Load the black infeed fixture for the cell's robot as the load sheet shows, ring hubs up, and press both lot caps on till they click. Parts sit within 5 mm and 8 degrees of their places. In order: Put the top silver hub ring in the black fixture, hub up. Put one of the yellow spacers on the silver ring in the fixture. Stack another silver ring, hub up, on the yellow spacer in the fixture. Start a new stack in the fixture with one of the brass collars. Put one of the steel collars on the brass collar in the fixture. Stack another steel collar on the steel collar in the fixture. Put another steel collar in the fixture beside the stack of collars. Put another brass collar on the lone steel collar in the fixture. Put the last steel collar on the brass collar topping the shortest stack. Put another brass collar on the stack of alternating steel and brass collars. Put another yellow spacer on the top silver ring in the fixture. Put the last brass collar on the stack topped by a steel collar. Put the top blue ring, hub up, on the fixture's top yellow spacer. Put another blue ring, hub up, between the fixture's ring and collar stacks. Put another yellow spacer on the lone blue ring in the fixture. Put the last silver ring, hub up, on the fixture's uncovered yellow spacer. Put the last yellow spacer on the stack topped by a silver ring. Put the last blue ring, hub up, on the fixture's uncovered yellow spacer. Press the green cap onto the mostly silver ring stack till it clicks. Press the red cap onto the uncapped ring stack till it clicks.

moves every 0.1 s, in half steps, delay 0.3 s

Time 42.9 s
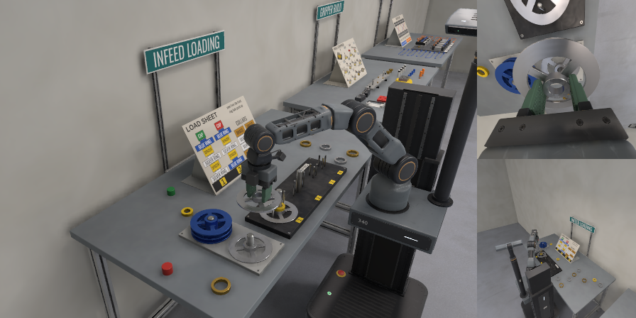C528 R512657492500600500582500443042e587608524

R550528582
R539524566500502500500
R526518546
R519510530
R510502514
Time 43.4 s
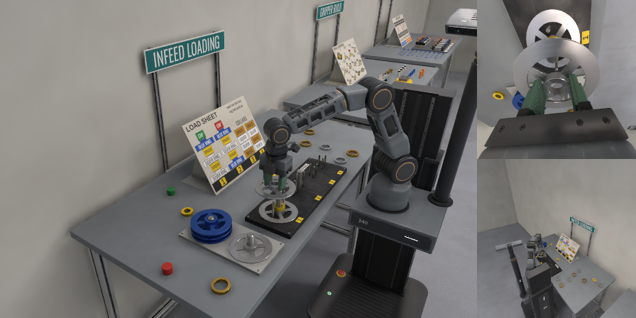C528 R526664516500600500582500443042e604593536

hold
hold
hold
hold
R502510500
R502524500
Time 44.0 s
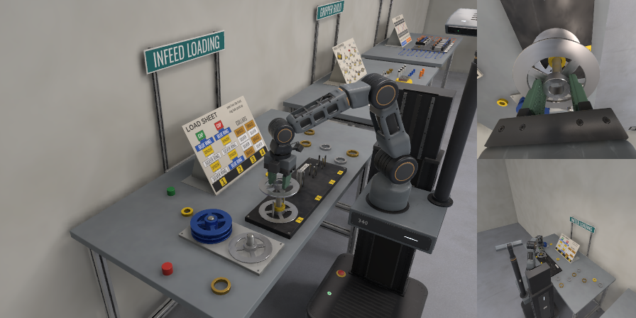C528 R529666521500600500581500442042e607591539

R502534500
R502538500
R502548500
R502556500
R502556500
R500546502
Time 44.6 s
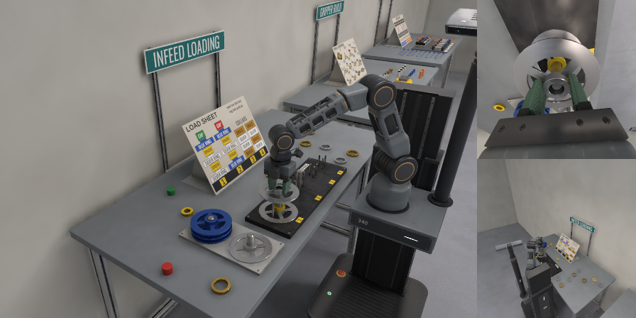C528 R530673521500600500581500442042e606592539

R500528502
R500508500
hold
hold
hold
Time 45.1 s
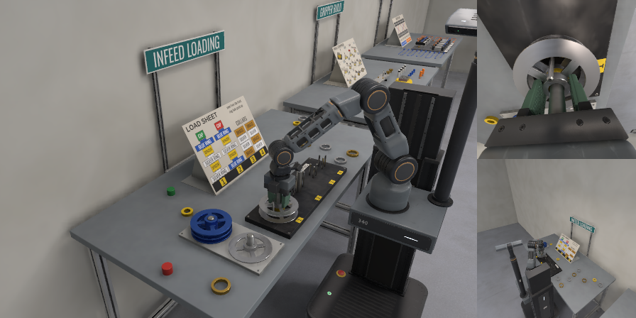C528 R530686521500600500581500442042e601595537

R500502500500500500512
hold
hold
hold
hold
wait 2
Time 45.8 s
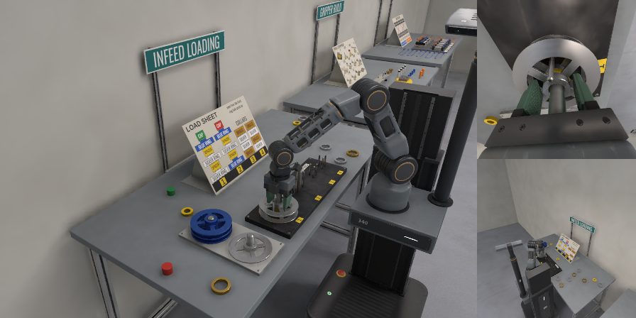C528 R530686521500600500581500442054e601595537

hold
R502468502
R505436507500500500519
R522420535500500500500
R539430564
R555454589
R562478603
R565492610
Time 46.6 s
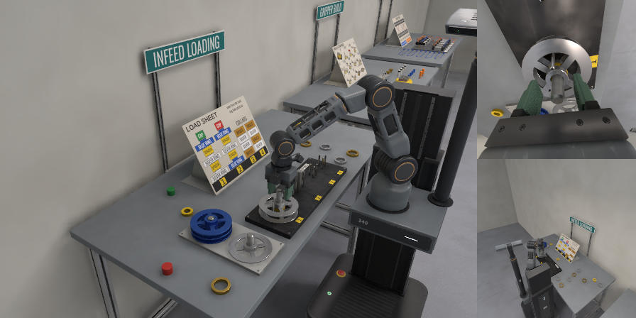C528 R532676524500600500581500442059e607592540

R565496612
R561500613
R558504616
R551508619
R545514620
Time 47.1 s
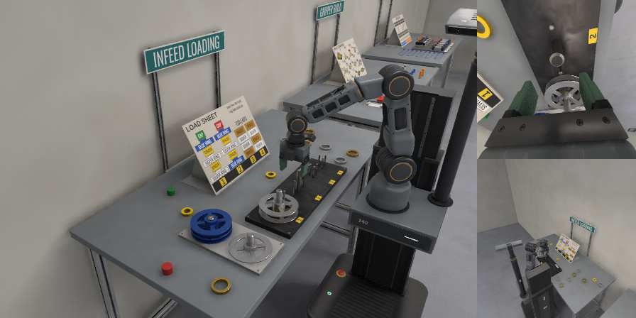C528 R547669550500600500581500442073e624586547

R541518621
R538522623
R532524624
R528526623500498500500
R528528625
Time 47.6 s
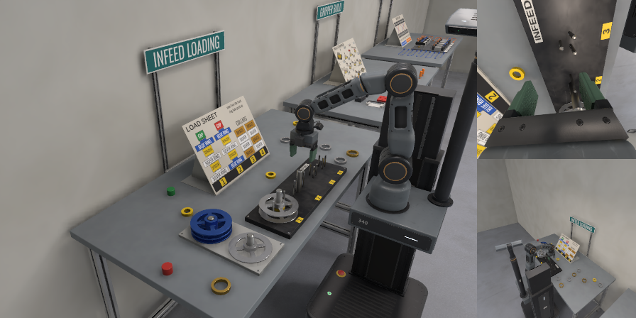C528 R560672580500600500581500442073e629585550

R528530625
R526532625
R524532624
R524532624
R526532625
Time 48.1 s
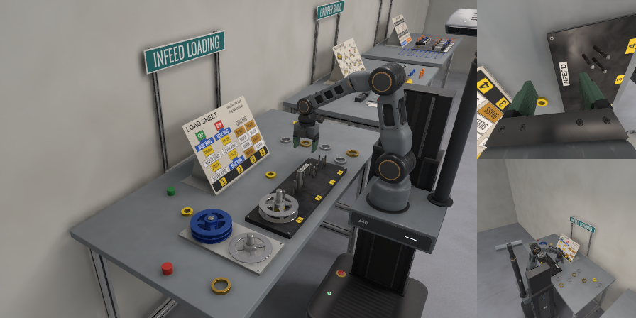C528 R568678612500600499582499443073e621588562

R526532623
R525530620
R521526606
R518524589
R513518563
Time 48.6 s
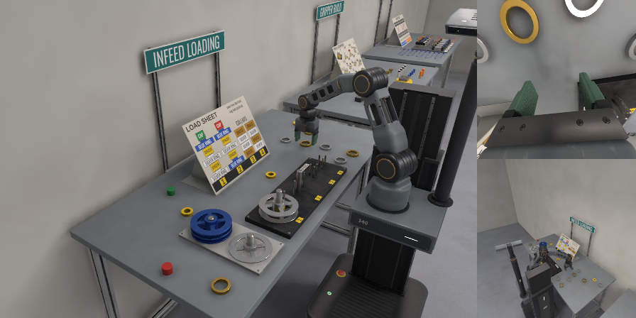C528 R574686644500600499582499443073e614597582

R508512542
R502506521
hold
R500502500
hold
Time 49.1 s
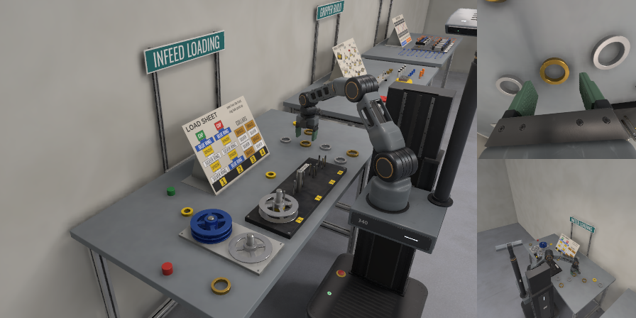C528 R578690664500600499582499443073e613608595

hold
hold
R500518500
R500536498
R500546498
R500538498
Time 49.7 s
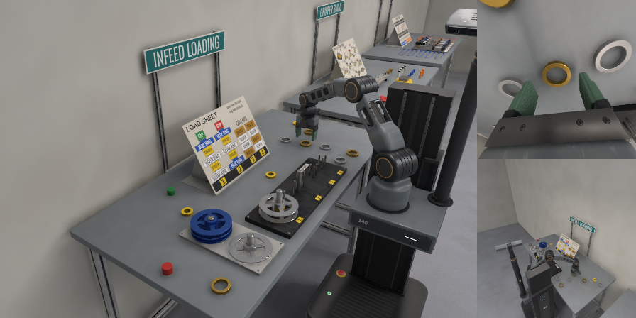C528 R578691665500600500582500443073e613608596

R500524498
R500508500
hold
R500500500500500500469
hold
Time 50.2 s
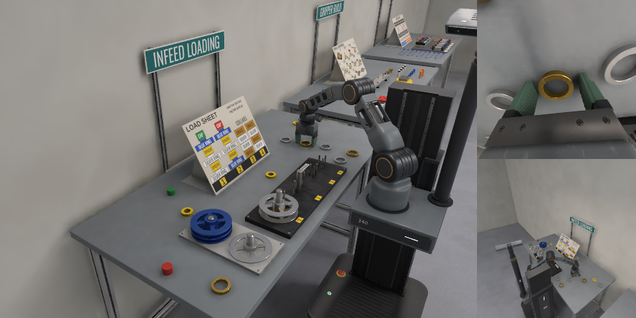C528 R578700665500600500582499443073e611611598

hold
hold
hold
hold
hold
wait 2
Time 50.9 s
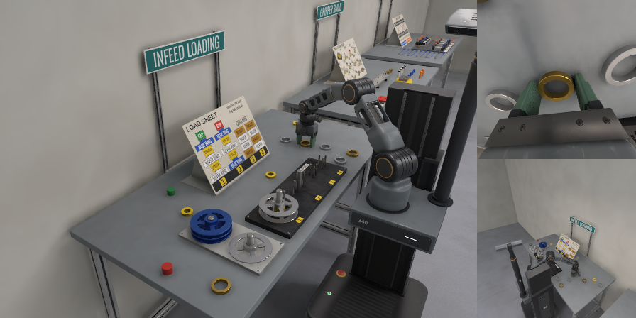C528 R578700665500600500582500443055e611611598

hold
R499468492
R496440475
R494434434
R491448397
R490456376
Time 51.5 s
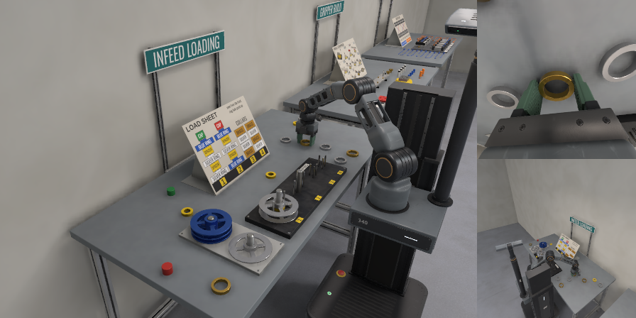C528 R578696664500600500582500443054e612610597

R489458370
R489464370
R488468368
R488474368
R488478368
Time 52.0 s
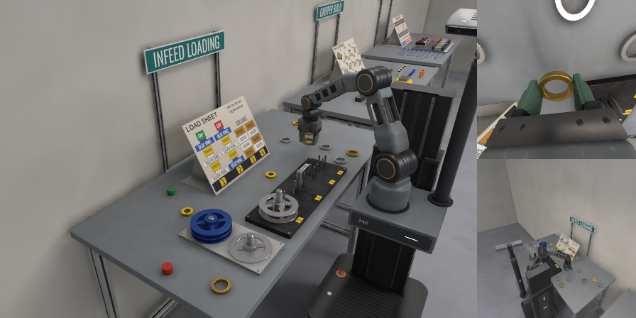C528 R576683636500600501582500443054e617594577

R488484368
R489488370
R491492382
R492496401
R493498430
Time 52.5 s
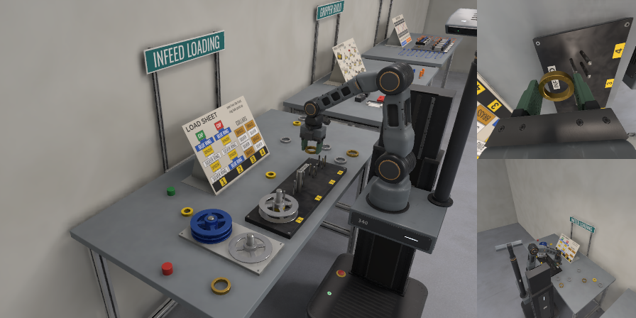C528 R573678602500600500582500443054e627586556

R495498452
R498500477500500500500
R499500492
hold
hold
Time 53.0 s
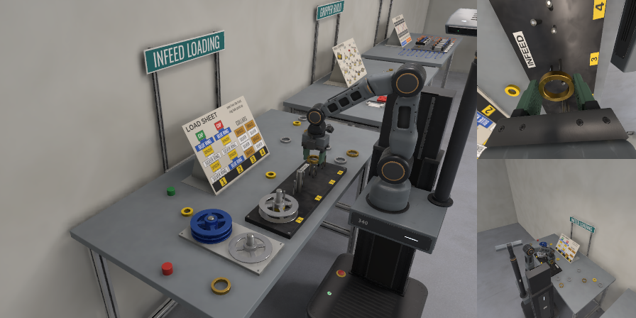C528 R571677582500600500582500443054e635585548

hold
R502512500
R502524500
R502530500
R502532500
R500544500
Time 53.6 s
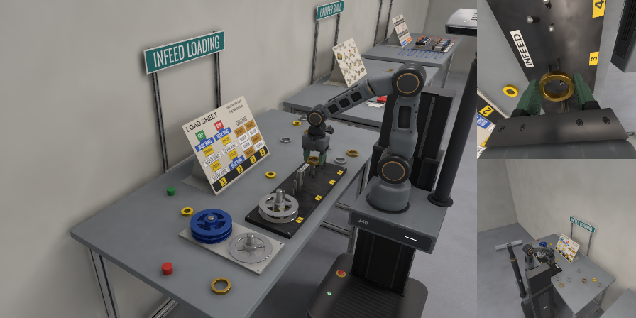C528 R572679581500600500582500443054e635585548

R500554500
R500554500
R502544500
R502526500
R500508500
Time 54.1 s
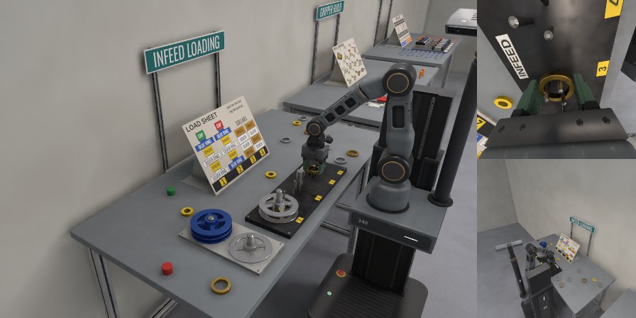C528 R572691582500600500582500443054e629585551

hold
hold
R500500500500500500512
hold
hold
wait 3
